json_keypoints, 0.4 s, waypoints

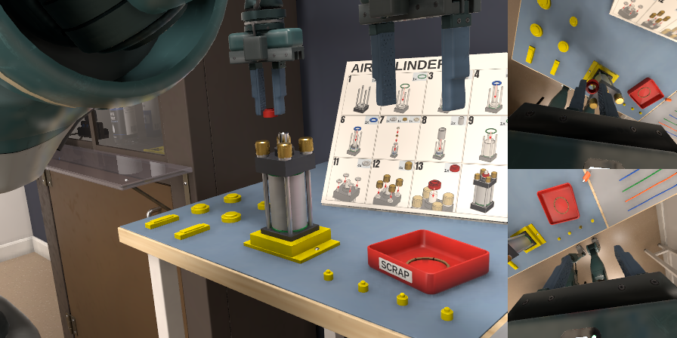R 361 -248 251, 1 0 -100, -23 -97 0, 78. L 487 94 213, 0 1 -100, 32 -95 -1, 23. Base. Camera -113 -530 310, 65 73 -22, 73 -68 -8
{"right": {"points": [360.2, -247.1, 370.6, 372.8, -200.2, 250.5, 349.9, -295.2, 250.7]}, "left": {"points": [486.5, 92.9, 332.8, 493.6, 73.5, 212.7, 480.0, 114.2, 213.0]}, "base": [0.0, 0.0, 0.000]}

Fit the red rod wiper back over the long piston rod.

{"right": {"points": [360.3, -246.9, 371.0, 372.9, -199.9, 250.9, 350.1, -294.9, 251.1]}, "left": {"points": [449.5, 30.7, 327.0, 462.2, 14.2, 207.0, 437.0, 48.1, 207.1]}}
